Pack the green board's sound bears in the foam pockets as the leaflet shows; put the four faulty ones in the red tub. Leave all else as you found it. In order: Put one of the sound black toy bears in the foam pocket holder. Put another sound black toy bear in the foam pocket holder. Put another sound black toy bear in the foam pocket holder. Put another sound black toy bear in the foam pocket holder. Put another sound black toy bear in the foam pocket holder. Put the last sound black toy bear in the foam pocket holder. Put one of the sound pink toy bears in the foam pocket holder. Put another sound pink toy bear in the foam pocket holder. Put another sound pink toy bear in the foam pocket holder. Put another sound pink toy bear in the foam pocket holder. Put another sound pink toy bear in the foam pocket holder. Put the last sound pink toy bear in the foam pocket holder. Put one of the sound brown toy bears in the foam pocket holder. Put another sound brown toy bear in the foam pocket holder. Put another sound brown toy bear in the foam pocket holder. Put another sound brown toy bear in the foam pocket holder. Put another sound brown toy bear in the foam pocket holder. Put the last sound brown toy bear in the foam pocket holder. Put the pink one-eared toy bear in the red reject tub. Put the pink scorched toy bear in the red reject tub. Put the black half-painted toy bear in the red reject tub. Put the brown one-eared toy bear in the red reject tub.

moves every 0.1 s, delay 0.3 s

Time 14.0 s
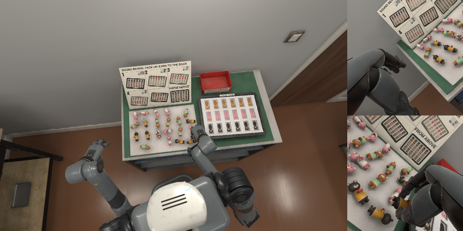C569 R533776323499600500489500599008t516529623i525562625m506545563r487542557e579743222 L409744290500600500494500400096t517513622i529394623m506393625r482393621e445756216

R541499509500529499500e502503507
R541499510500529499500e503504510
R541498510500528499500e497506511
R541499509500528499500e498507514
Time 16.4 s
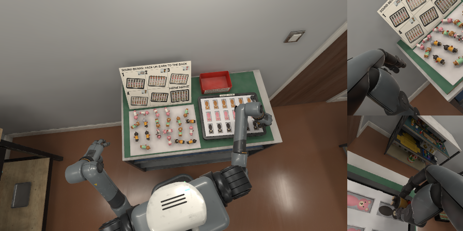C569 R628776344500600500598500481008t516529623i525562625m506545563r487542557e578751265 L409744290500600500494500400096t517513622i529394623m506393625r482393621e445756216

R499517501500499500500
R499521501
R499520500500499500500t502507498i499492497r500501500
R500514500t501503499i500497499
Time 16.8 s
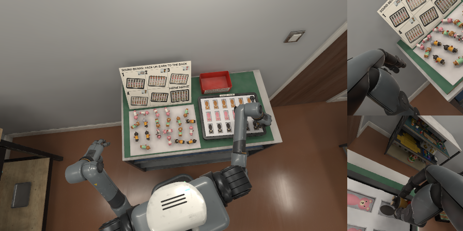C569 R628780344500600500598500482008t516529623i525562625m506545563r487542557e577751265 L409744290500600500494500400096t517513622i529394623m506393625r482393621e445756216

R500507500t500499500i500501500r500499500
Rt500499500i500501500r500499500
Rt500498500i500502500
Rt500498500i500502500
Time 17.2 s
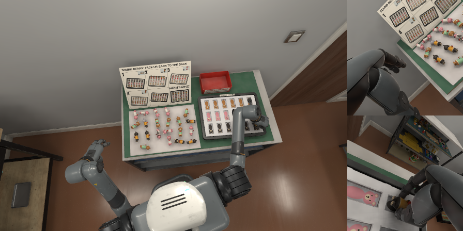C569 R628786345500600499598500483010t516528623i525563625m506545563r486542557e576752264 L409744290500600500494500400096t517513622i529394623m506393625r482393621e445756216

Rt500495500i500506500m500499502r500500502
Ri501507500m500499506r500499505
Rr500498506
Rm500500506r500499506
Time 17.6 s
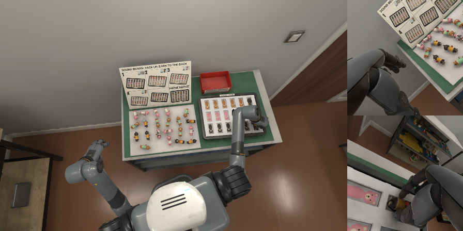C569 R628786345500600500598500483014t516525623i525566625m506545563r487542557e576752263 L409744290500600500494500400096t517513622i529394623m506393625r482393621e445756216

R500498500t501499500m500500506r500500505
R500489500m500500505
R497480499500499500500t501501500i500499500m500500504r500500502
R480477494500497500500t500505499i499495499m500500501r500500501e498502493
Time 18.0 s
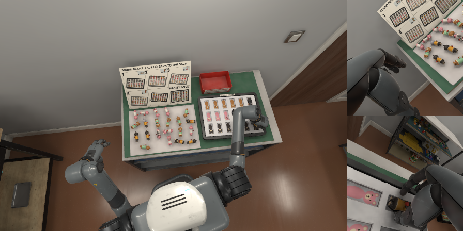C569 R628786345500600500598500483019t516522623i526571625m506544571r487540565e576752264 L409744290500600500494500400096t517513622i529394623m506393625r482393621e445756216

R462480489500495500500t500502500i500498500m500500501e490505484
R450489485500490500500t500503500i500497500m500500499e485506475
R446497485500485500500t500499500i500501500m500500501e484504469
R449502486500483500500t500499500i500501500m500500501e490501467
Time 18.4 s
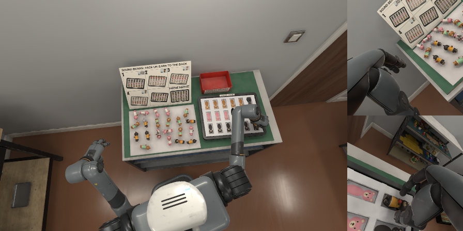C569 R620778342500600500599500487015t517525623i525568625m506544575r487540567e575753260 L410744290500600500494500400096t517513622i529394623m506393625r482393621e445756216

R454503487500482501500m500500501e507495467
R457504488499481501500e522490469
R457504488499481501500e519490474
R457504487499482501500e509492477
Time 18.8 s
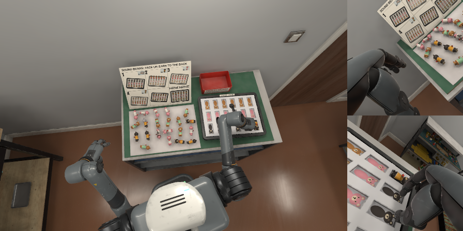C569 R598777337501600501599499510016t517524623i526569625m506544575r487540567e572753246 L409744290500600500494500400096t517513622i529394623m506393625r482393621e445756216

R456503488500482501500e503494479
R456502488500481501500e503494481
R456503488500481501500e501494483
R458503488500481501500e497495484
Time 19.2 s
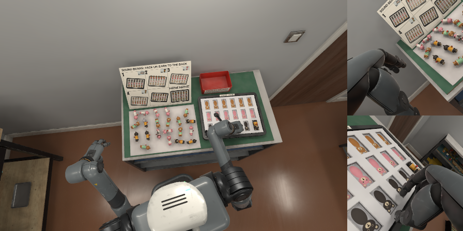C569 R580778332501600500593499537016t517524623i526569625m506544575r487540567e577749236 L409744290500600500494500400096t517513622i529394623m506393625r482393621e445756216

R458503488500482501500e498496487
R458502488500482500500e503496491
R457502488500482500500e506495495
R457503488500481501500
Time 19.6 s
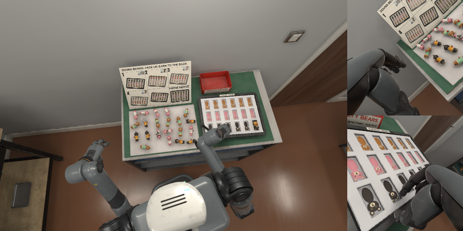C569 R562779326500600500579500561016t517524623i526569625m506544575r487540567e577747229 L409744290500600500494500400096t517513622i529394623m506393625r482393621e445756216

R457503488499481501500
R456503488499482501500
R453503488500483501500
R451503487500485501500e495506509
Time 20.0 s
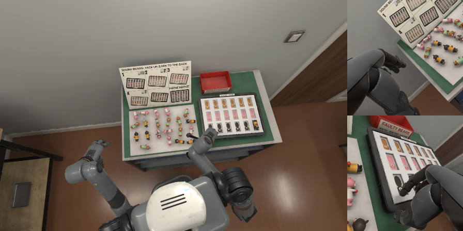C569 R543780321501600500560500580016t517524623i526569625m506544575r487540567e579746228 L409744290500600500494500400096t517513622i529394623m506393625r482393621e445756216

R452502487500489500500e490508511
R462502489500494500500e487508509
R475502493
R488501497
